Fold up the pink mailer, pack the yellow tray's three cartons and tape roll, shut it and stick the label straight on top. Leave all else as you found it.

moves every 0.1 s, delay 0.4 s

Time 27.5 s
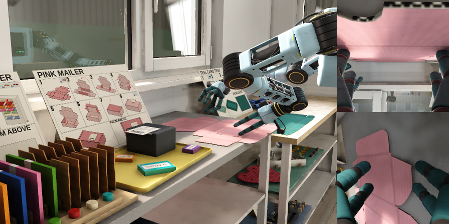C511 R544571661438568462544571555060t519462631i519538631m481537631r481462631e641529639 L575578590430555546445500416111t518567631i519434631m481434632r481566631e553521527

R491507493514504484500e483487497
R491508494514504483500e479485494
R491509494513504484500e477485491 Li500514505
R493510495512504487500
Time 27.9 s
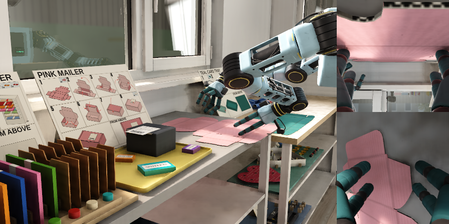C511 R542573660445578470553560560060t519462631i519538631m481538631r481462631e639528639 L575578590430555546445500416111t518566631i519433630m481434632r481566631e553521527

R495510496509503491500
R496510497
R496508496
R495506493
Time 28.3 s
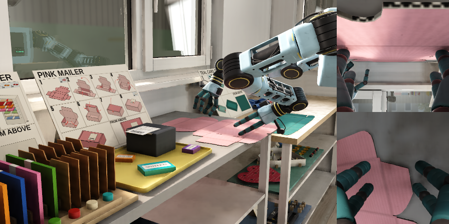C511 R539576658460591486565539565060t519462631i519538631m481538631r481462631e633523637 L575578590430555546445500416111t518566631i519433631m481434632r481566631e553521527

R494505490
R494505489
R493505489
R493505490 Li500514504
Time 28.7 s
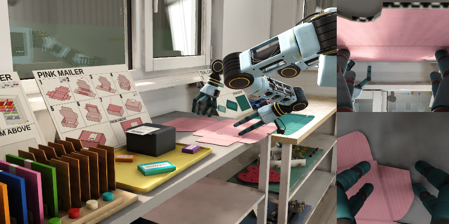C511 R538578657465594493569530566060t519462631i519538631m481538631r481462631e629521635 L575578590430555546445500417111t518566631i519434631m481434632r481566631e553520527

R495506492m500496502
R497506494m500492502 Lt505484504
R498503495497500503500m500489502
R499499496495500505500m500487502
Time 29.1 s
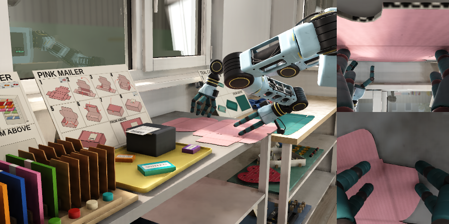C511 R536578655466594494569529566060t519462631i519538631m481543630r481462631e627521634 L575578590430555546445500417111t518566631i519434631m481434632r481566631e553520527

R500494496492499507500m500485501
R500491496490499510500m500483501 Lt505485504
R499487495489498512500m500481500
R499484494488498514500m500478499 Li500513504
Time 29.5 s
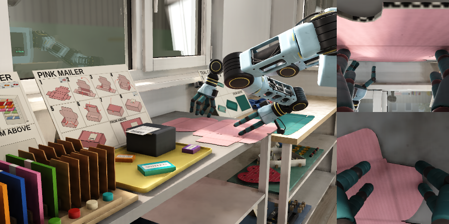C511 R536577654466594494568529567060t519462631i519538631m481547631r481462631e626521633 L575578590430555546445500417111t518566631i519434631m481434632r481566631e553520527

R498483493487498514500m500476499
R498485492486498514500m500475498
R498486493487498514500m500488499 Li500511503
R499488496489498513500m500506500 Lt504485504
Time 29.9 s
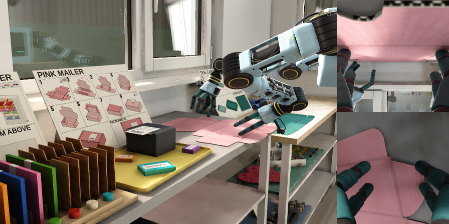C511 R536574653457589484563542565060t519462631i519538631m481547632r481462631e631523636 L575578590430555546445500417111t519566631i519435632m481434632r481566631e553520527

R503491503491498511500m500511501
R508495511493498508500m500510500 Lt504486504i500511503
R512502516495498506500
R512507518 Li500510503
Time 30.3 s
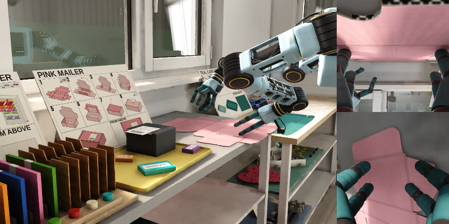C511 R535568650444578471553561559060t519462631i519538631m481527631r481462631e636527637 L575578590430555546445500416111t519565631i519435632m481434632r481566631e553520527

R511512518498500502500m500501500
R510514516
R507511511
Li500509503
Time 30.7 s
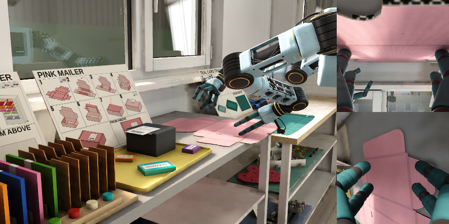C511 R538567654438569463545570555060t519462631i519538631m481537631r481462631e639529638 L575578590430555546445500416111t519565631i519435631m481434632r481566631e553520527

Lt503487504
hold
hold
R498503499504501495500 Li500508503
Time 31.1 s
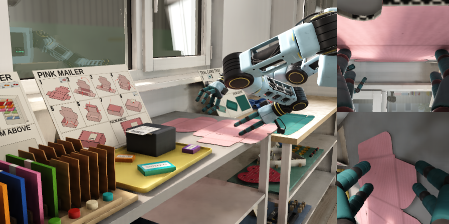C511 R541570659437568463545571554060t519462631i519538631m481538631r481462631e640529638 L575578590430555546445500416111t519565631i519435631m481434632r481566631e553520527

R496505498509502489500
R494507497513502485500
R494507497514503484500 Li500507503
R494509497515503483500 Lt504488504
R494510498515504482500
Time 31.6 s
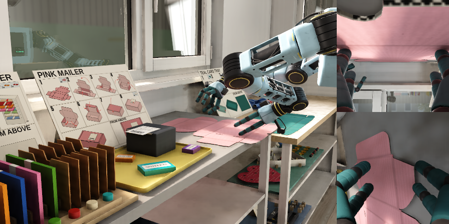C511 R541571659439571464547569555060t519462631i519538631m481538631r481462631e640529638 L575578590430555546445500416111t518565631i519435632m481434632r481566631e553521527

R494510498514503484500 Li500507502
R495509498511503488500 Li500506502
R497509498507502492500
R498510498504501496500 Li500506501
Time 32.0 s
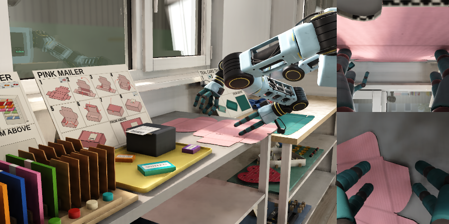C511 R539574658453586479560549563060t519462631i519538631m481538631r481462631e635525638 L575578590430555546445500416111t518565632i519435632m481434632r481566631e553521527

R497507496 Lt504489503
R496506494 Li500505501
R494505491
R494505490m500500501
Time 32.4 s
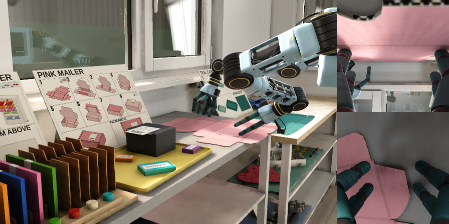C511 R538578658465593491568532566060t519462631i519538631m481538631r481462631e629522635 L575578590430555546445500416111t518565632i519435632m481434632r481566631e553521527

R493505490e498500498
R494505491m500499501 Li500504502
R495505493 Lt504490503
Rm500495501
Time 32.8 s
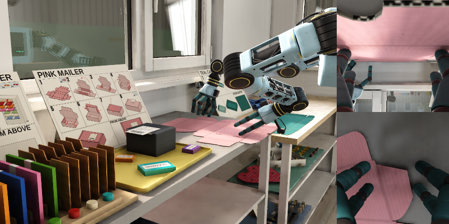C511 R537578656466594493568530567060t519462631i519538631m481539630r481462631e627521633 L575578590430555546445500416111t519565631i519435631m481434632r481566631e553521527

R498502497497500503500m500493502
R499498498496500504500m500492502
R499494498494499507500m500492501 Li500503501
R499491498492499509500m500492501
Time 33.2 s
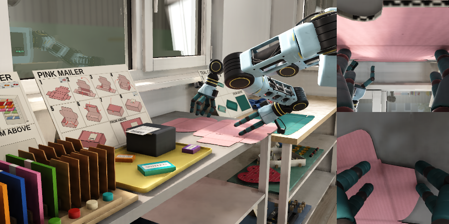C511 R536578654467594493568529567060t519462631i519538631m481543630r481462631e626521633 L575578590430555546445500416111t519565631i519435632m481434632r481566631e553521527

R500487498491498511500m500491500 Lt504491502
R500485497490498512500m500489500
R499485495489497512500m500487499 Li500502501
R498485494488497513500m500485499
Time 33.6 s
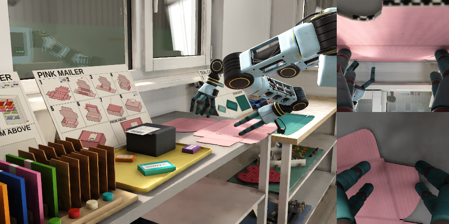C511 R536577654463592489567534566060t519462631i519538631m481542632r481462631e627521634 L575578590430555546445500416111t519565631i519435632m481434632r481566631e553521527

R497485492487497514500m500483499 Lt504491503
R499486494486497515500m500480499 Li500501500
R504491502487497514500m500478498
R510498514489498512500m500493499 Lt504490504i500499500
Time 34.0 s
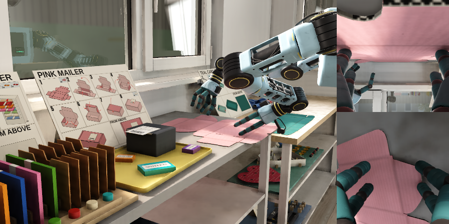C511 R536571653452585479559549564060t519462631i519538631m481546632r481462631e633524637 L575578590430555546445500416111t519566631i519436632m481434632r481566631e553520527

R515507523m500505500
R515515523m500509501
R510513516
Rm500504500 Lt503491503i500499499
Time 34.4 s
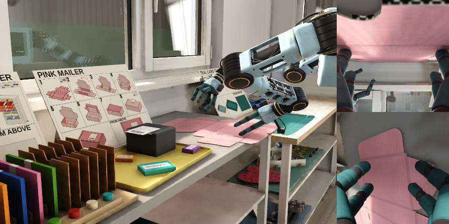C511 R536567652441573465548566558060t519462631i519538631m481529630r481462631e637527638 L575578590430555546445500416111t519566631i519435631m481434632r481566631e553521527

R501502502500500500500
Li500498499
hold
R499501500501500499500
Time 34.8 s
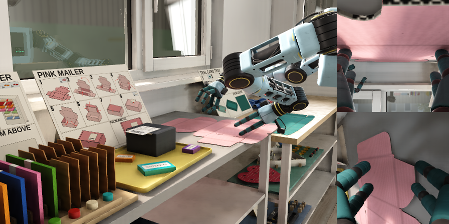C511 R541571659438568462544571555060t519462631i519538631m481536631r481462631e639528638 L575578590430555546446500416111t519566631i519436632m481434632r481566631e553521527

R497503499504501495500
R495505497508502490500 Lt503492502i500497499
R494506495512503486500
R494507495514503484500
R494509496515504483500 Li500497499
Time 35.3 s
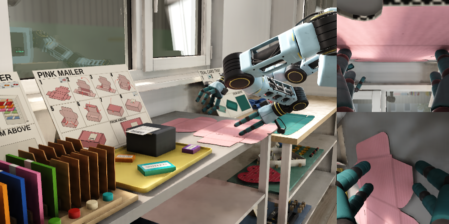C511 R541571659438569462545570555060t519462631i519538631m481538631r481462631e639528638 L575578590430555545446500416111t519566632i519435632m481434632r481566631e553521527

R494510496516504482500 Li500496499
R494510497514504485500
R495509498511503488500
R497510498507502492500 Li500496498
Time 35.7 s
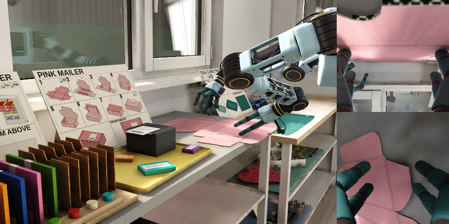C511 R539573658449582474556555562060t519462631i519538631m481538631r481462631e636526638 L575578590430555545446500416111t519565631i519435631m481434632r481566631e553521527

R497510497 Lt503493503
R497508496
R495505492
R494505490500500500500 Lt504493502i500495497
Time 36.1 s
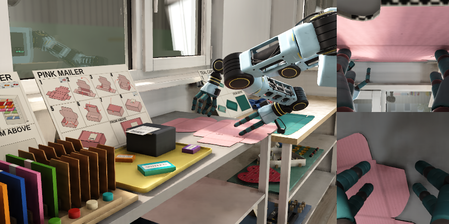C511 R538577657463592489567534566060t519462631i519538631m481538631r481462631e629522635 L575578590430555546446500416111t519565631i519435632m481434632r481566631e553521527

R493505489
R493505489m500499501
R493505489 Li500495498
R494505491m500497502 Lt504494502
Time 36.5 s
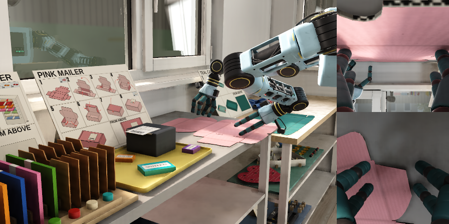C511 R537578656466594492568530567060t519462631i519538631m481539630r481462631e627521633 L575578590430555546446500416111t518566631i519435632m481434632r481566631e553521527

Rm500495502 Li500494499
R498502497497500503500m500494502
R499499498496500505500m500492501e510504508
R500495498493499508500m500490501
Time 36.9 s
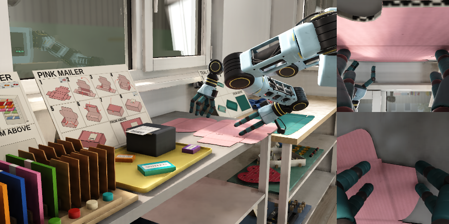C511 R535578653467594493568529567060t519462631i519538631m481542630r481462631e625521632 L575578590430555546446500416111t519566631i519435630m481434632r481566631e553521527

R500491498491499510500m500488501
R500487497489498512500m500486500
R499484496488497513500m500484500 Li500494497
R498484494487497514500m500482499
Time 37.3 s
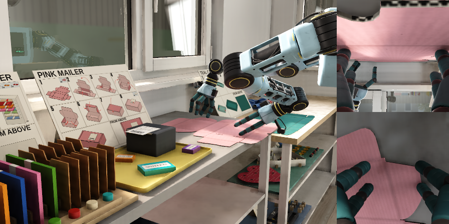C511 R535577652465593492567532567060t519462631i519538631m481545631r481462631e626521632 L575578590430555546445500416111t519565631i519434632m481434632r481566631e553520527

R498485493486497514500m500479499
R497487491487498514500m500477498 Li500493497
R498488493488498513500m500483499
R503490503490498511500m500502500 Li500493497
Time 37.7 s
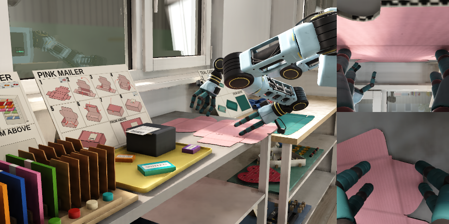C511 R535572652454587480560547565060t519462631i519538631m481547632r481462631e631523636 L575578590430555546445500416111t519566631i519435632m481434632r481566631e553520527

R508494512492498509500m500509501
R511500517494499506500m500509500
R512507519m500506500 Lt503495502
R511512518 Li500493496
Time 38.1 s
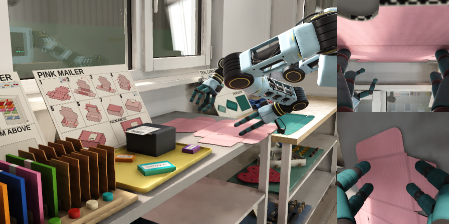C511 R534567649442575467550564559060t519462631i519538631m481528630r481462631e636527637 L575578590430555545446500416111t519566631i519434631m481434632r481566631e553521527

R510514517
R507511512
R504506506500500500500 Li500492497
hold
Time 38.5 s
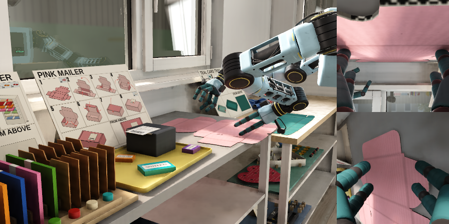C511 R538567655438569462545571555060t519462631i519538631m481537631r481462631e638528638 L575578590430555546445500416111t519566631i519435631m481434632r481566631e553521527

R500501500
hold
R499501500501500499500
R497503499504501495500
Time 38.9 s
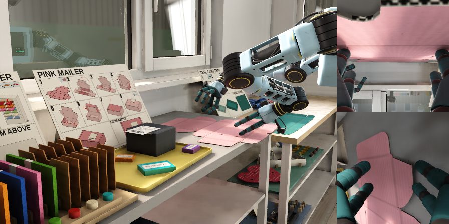C511 R540571659438568462544571555060t519462631i519538631m481538631r481462631e638528638 L575578590430555545445500416111t519566631i519434631m481434632r481566631e553521527

R495505498509503490500
R493507496512504486500
R493507496513505484500
R492508496514506483500
R492510497515506482500
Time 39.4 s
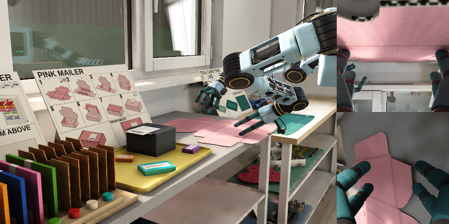C511 R540571658440571464547568556060t519462631i519538631m481538631r481462631e638527638 L575578590430555546445500416111t519566631i519434631m481434632r481566631e553521527

R493510497514505484500
R495509498512504487500
R497509499 Li500493498
R498510498504502496500
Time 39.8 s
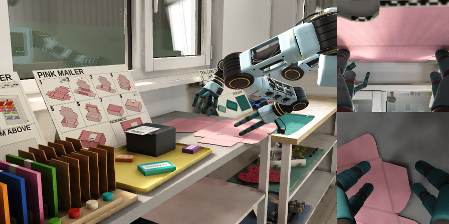C511 R538574657453586479561549562060t519462631i519538631m481538631r481462631e634524637 L575578590430555546445500416111t519566631i519434631m481434632r481566631e553521527

R497508496
R496506494 Li500494497
R495505492
R494505490
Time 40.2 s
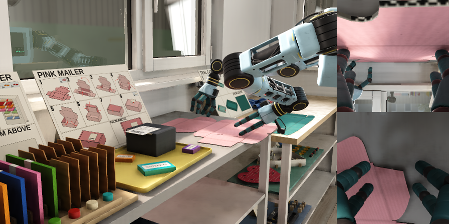C511 R537577657464593492570532564060t519462631i519538631m481538631r481462631e627521634 L575578590430555546445500416111t518566631i519433631m481434632r481566631e553521527

R493505490
R494505491 Li500494497
R495505493m500498501
Rm500495502
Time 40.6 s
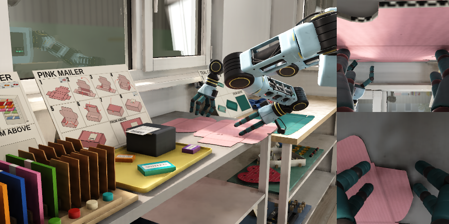C511 R536578656466594494571530564060t519462631i519538631m481539630r481462631e626520632 L575578590430555546445500416111t518566631i519433631m481434632r481566631e553520527

R498503496498500502500m500493502 Li500495497
R499500497496500504500m500491502
R499497498494499506500m500490501
R499493499493499508500m500492500
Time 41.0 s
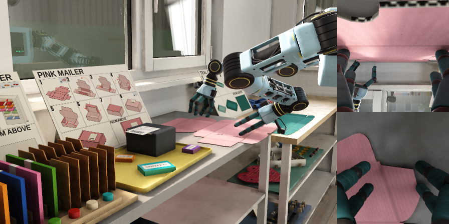C511 R534578654466594495571529565060t519462631i519538631m481543630r481462631e624520631 L576578590430555546445500416111t518566631i519434631m481434632r481566631e553520527

R500490498493498509500m500490500
R499487497492498510500m500489500e516506511
R499486496491498511500m500487499
R499487496491498511500m500486499
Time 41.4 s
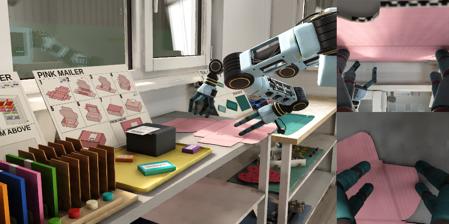C511 R534577653463593491569533564060t519462631i519538631m481542632r481462631e626521632 L575578590430555546445500416111t518566631i519433630m481434632r481566631e553521527

R498490496493499508500m500484499 Li500495498
Rm500482499
Rm500481498
Rm500480498
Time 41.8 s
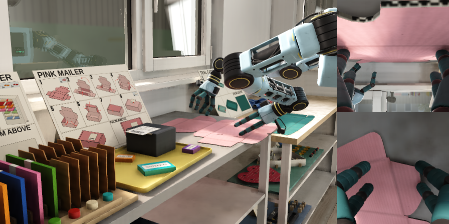C511 R534572653454587483563546563060t519462631i519538631m481545632r481462631e631523636 L575578590430555546445500416111t518567631i519434630m481434632r481566631e553521527

Rm500479498
Rm500479498 Li500495499
Rm500479498 Lt503493502
Rm500479498
